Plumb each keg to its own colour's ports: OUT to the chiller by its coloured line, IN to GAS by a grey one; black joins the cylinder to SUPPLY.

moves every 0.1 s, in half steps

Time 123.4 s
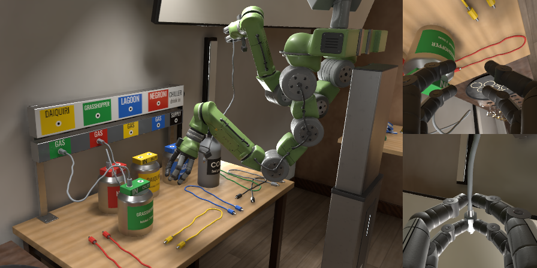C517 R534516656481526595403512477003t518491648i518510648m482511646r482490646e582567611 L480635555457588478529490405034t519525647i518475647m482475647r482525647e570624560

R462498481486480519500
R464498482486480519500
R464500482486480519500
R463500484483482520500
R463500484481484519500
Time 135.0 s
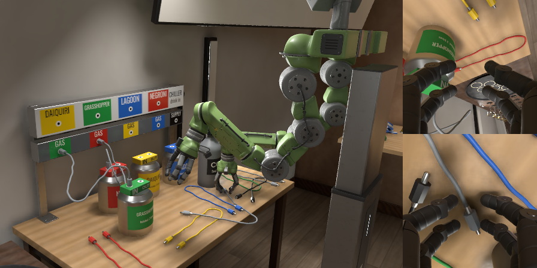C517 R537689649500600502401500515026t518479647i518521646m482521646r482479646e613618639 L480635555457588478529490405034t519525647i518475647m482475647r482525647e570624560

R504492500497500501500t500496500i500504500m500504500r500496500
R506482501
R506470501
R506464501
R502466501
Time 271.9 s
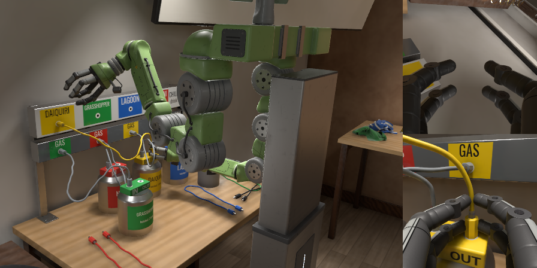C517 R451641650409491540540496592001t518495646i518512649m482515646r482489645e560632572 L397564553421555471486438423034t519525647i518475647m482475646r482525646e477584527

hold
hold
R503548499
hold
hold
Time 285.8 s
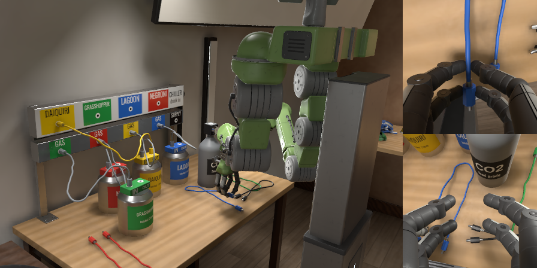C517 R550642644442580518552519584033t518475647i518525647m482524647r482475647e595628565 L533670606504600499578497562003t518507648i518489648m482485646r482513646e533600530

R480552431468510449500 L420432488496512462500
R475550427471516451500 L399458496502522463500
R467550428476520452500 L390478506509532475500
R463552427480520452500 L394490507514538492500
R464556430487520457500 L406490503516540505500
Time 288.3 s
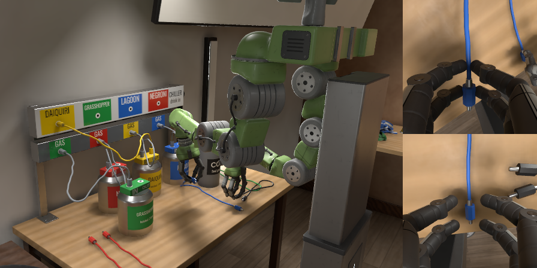C517 R542681615501600499570500571026t518478646i518520646m482519646r482478646e594629559 L497657605521598501595479524003t518507648i518489648m482485646r482513646e513590533

R505556492t500500501i500501501m500502501r500500501
R502544497m500502500
R501530498m500503501
R501520498i500501500
R501510498
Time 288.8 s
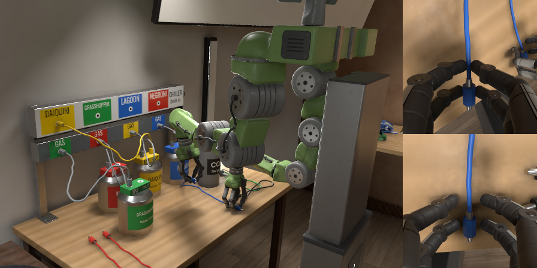C517 R543692614501600499569500572026t518478647i518521647m482521647r482478647e595630558 L497657605521598501595479524003t518507648i518489648m482485646r482513646e513590533

hold
Rt500506500i500495500m500495500r500506500
hold
Rt500506500i500495500m500494500r500506500
Rt500506500i500495500m500494500r500506500
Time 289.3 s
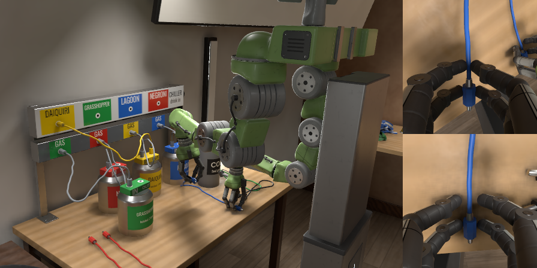C517 R543692614500600499569500573017t518483647i518517647m482517647r482483647e595630558 L497657605521598501595479524003t518507648i518489648m482485646r482513646e513590533

Rt500506500i500495500m500495500r500506500
Rt500506500i500495500m500499500r500501500
Rt500506499i500495500r500501499 L501498498
Rt500506499i500495500m500500499
Rt500506500i500495500
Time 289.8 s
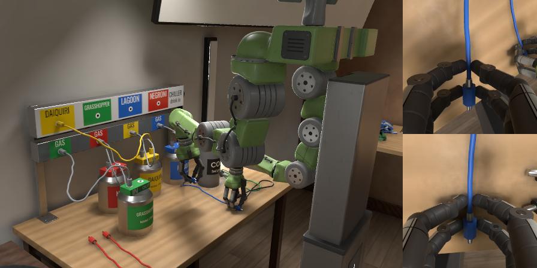C517 R543692614500600500569500572004t518491647i518511647m482516647r482484647e595630558 L497657605521598501595479524003t518507648i518489648m482485646r482513646e513590533

Ri500494500
Ri500493499
Rt500509496i500489495m500490497r500510497
R502506497499500497500t500516492i500480490m500481493r500519493
Rt500521489i500473485m500475488r500525488
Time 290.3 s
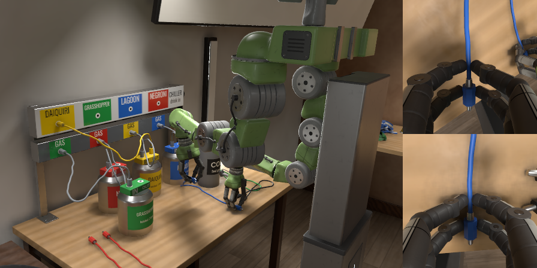C517 R543692614500600500569500573003t518492648i518510648m482515647r482486647e595630558 L497657605521598501595479524003t518507648i518489648m482485646r482513646e513590533

hold
Rm500476489
Rr500523489
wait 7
R504488498
R504468498
R501442498
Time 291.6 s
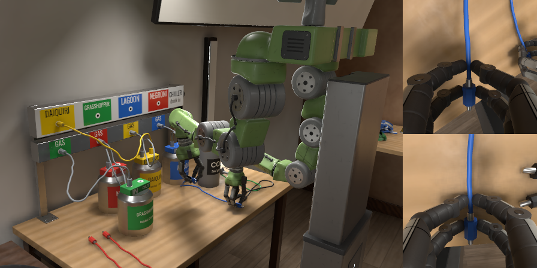C517 R543688614501600500569500573002t518492648i518510648m482514646r482487646e595630558 L497657605521598501595479524003t518507648i518489648m482485646r482513646e513590533

R499428497
R499434497
R499450497
R501474498
hold
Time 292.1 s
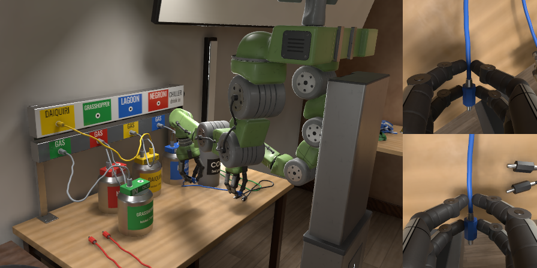C517 R543675614501600500569499573002t518492648i518510648m482514646r482487646e594628559 L497657605521598501595479524003t518507648i518489648m482485646r482513646e513590533

hold
hold
hold
hold
B499500500
B498500500
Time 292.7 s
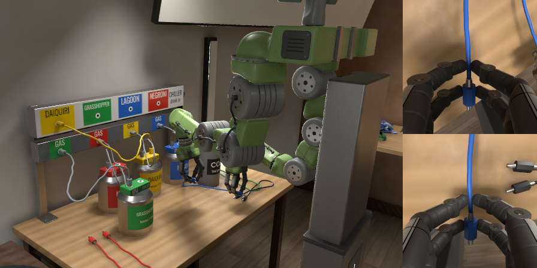C517 R543675614501600500569500573002t518492648i518510648m482514646r482487646e594628559 L497657605521598501595479524003t518507648i518489648m482485646r482513646e513590533

B496499500
B495499500
B494499500
B494499500
R499498497 B493499500
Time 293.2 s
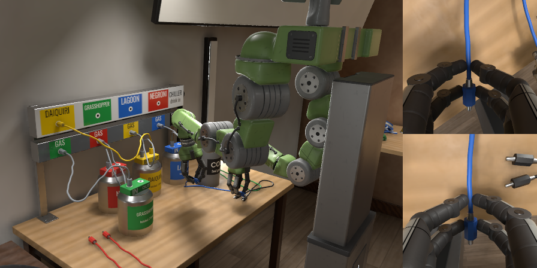C517 R546675613501600500569500573002t518492648i518510648m482514646r482487646e597628558 L500657604521598501595479524003t518507648i518489648m482485646r482513646e516590531

B492499500
B491499500
B491498500
B490498500
B489498500
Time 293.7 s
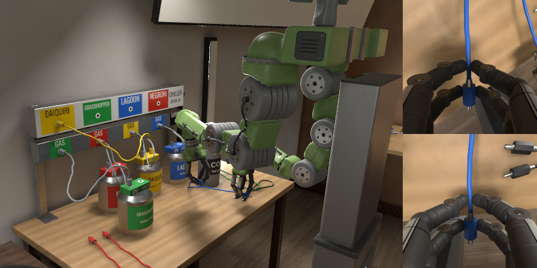C517 R550675610501600500569500573002t518492648i518510648m482514646r482487646e601628556 L504657601521598501595479524003t518507648i518489648m482485646r482513646e520590529

B489499500
B490499500
B490498500
B490498500
B490498500
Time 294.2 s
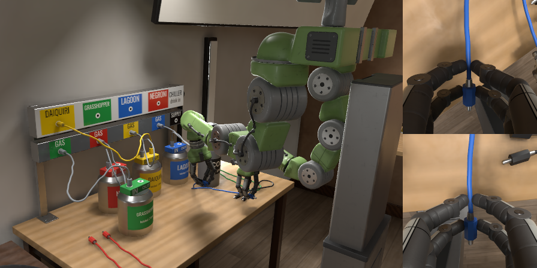C517 R555675608501600500569500573002t518492648i518510648m482514646r482487646e606628553 L509657598521598501595479524003t518507648i518489648m482485646r482513646e525590526

B490499499
B490499500
B491499500
B493498500
B494499500
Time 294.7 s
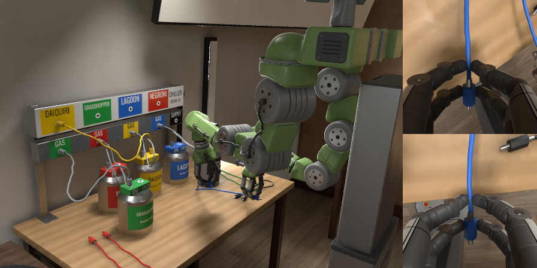C517 R559675605501600500569500572002t518492648i518510648m482514646r482487646e610628550 L513657596521598501595479524003t518507648i518489648m482485646r482513646e529590524

B495499500
B495499500
B496499500
hold
hold
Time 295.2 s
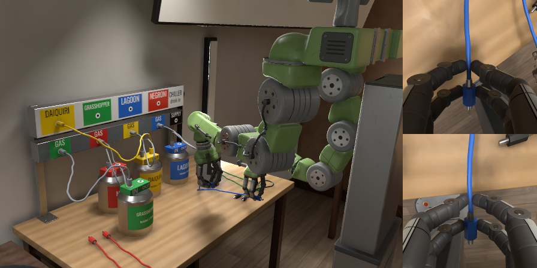C517 R561675604501600500569500573002t518492648i518510648m482514646r482487646e612628549 L515657595521598501595479524003t518507648i518489648m482485646r482513646e531590523

B499500500
B498500500
B497500500
B495499500
B493499500
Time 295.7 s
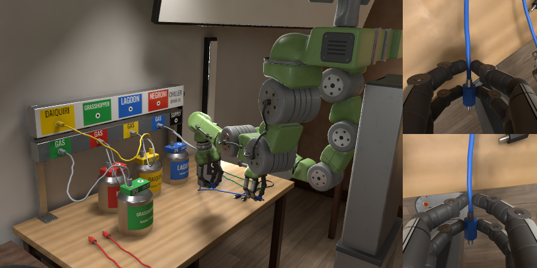C517 R562675604501600499569499573002t518492648i518510648m482514646r482487646e613628549 L516657594521598501595479524003t518507648i518489648m482485646r482513646e532590522

B492499500
B491499500
B491498500
B490498500
B490498500
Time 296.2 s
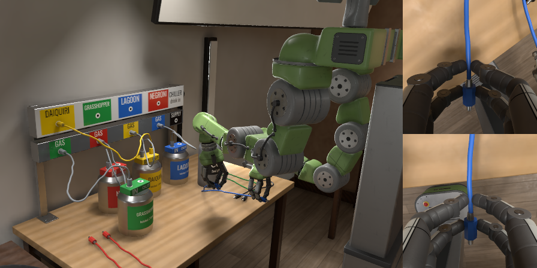C517 R566675601501600500569500573002t518492648i518510648m482514646r482487646e617628546 L520657592521598501595479524003t518507648i518489648m482485646r482513646e536590520

B490499500
B490499500
B491499500
B492498500
B493499500
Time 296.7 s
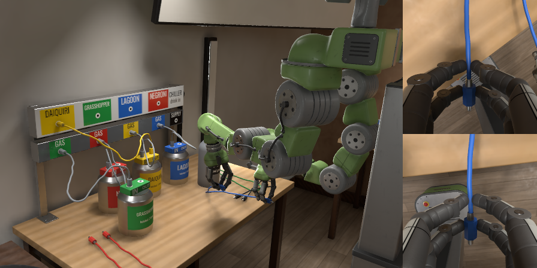C517 R571675598501600500569499573002t518492648i518510648m482514646r482487646e622628544 L525657589521598501595479524003t518507648i518489648m482485646r482513646e541590517

B494499499
B495499499
B497499500
hold
hold
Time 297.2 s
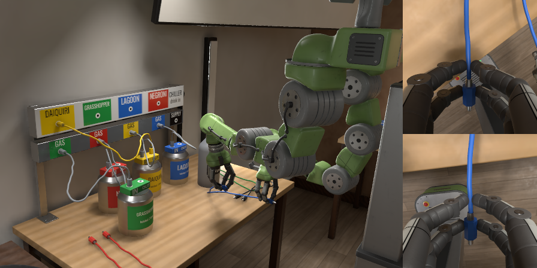C517 R573675598501600500569500572002t518492648i518510648m482514646r482487646e624628543 L527657589521598501595479524003t518507648i518489648m482485646r482513646e543590516

hold
R495496497501498503500 L494490499502494501500
R490492494499494506500 L488476500502486504500
R483486489497488512500 L481454500503472507500
R474480489496484518500 L471436501505460508500
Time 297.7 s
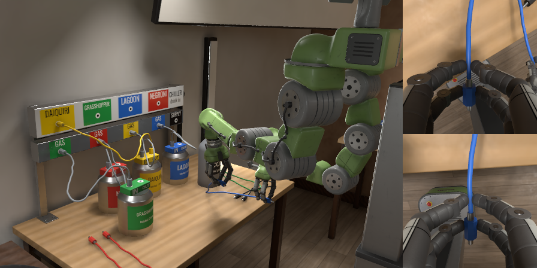C517 R569673597495600498564505577002t518492648i518510648m482514646r482487646e624628543 L523651589517598506591482537003t518507648i518489648m482485646r482513646e543590515

R464474487494478525500 L464422501506448509500
R458470483495476527500 L458410499509442508500
R458468483496474528500 L460406496510440506500
R460466484499474528500 L462406493512440507500
R460464484499476528500 L464404489513440506500
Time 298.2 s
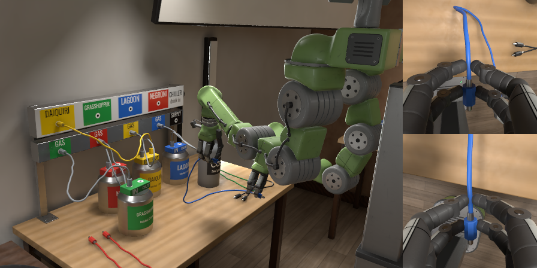C517 R558665593472596491542521588002t518492648i518510648m482514646r482487646e624627543 L512627590503598521560481578003t518507648i518489648m482485646r482513646e542587510

R463460484498476529500 L465404488514442504500
R465458485500476531500 L466404486517442503500
R465458485502476530500 L469406485519440503500
R465456485502476530500 L471406482522442499500
R466454483502476530500 L472406480523444500500
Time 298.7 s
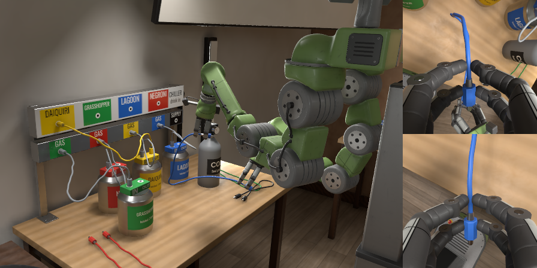C517 R547654589450585482514528595002t518492648i518510648m482514646r482487646e624627543 L503601586486592536512466593003t518507648i518489648m482486646r482513646e542584506

R469452485504478531500 L471406479526444500500
R471452486506478532500 L471408479526444500500
R471452486506478532500 L471408479529446499500
R471450489504478531500 L471408482531446500500
R473450490506480532500 L470408484533448500500
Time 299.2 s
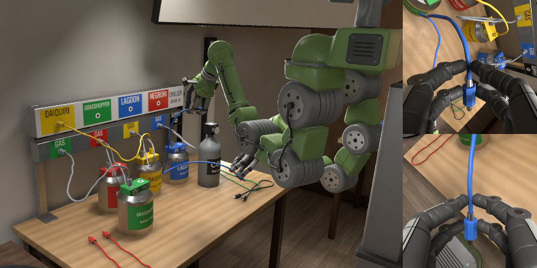C517 R539640586432569474487523596002t518492648i518510648m482514646r482487646e623627544 L494576582465581547467443575003t518507648i518489648m482486646r482513646e542581505

R475450491506480532500 L469412485533448500500
R475450491506482532500 L466422483533448500500
R476450492506482532500 L466432483533448497500
R481452493507484535500 L466444483534448495500
R484452495507484535500 L464454482533448492500
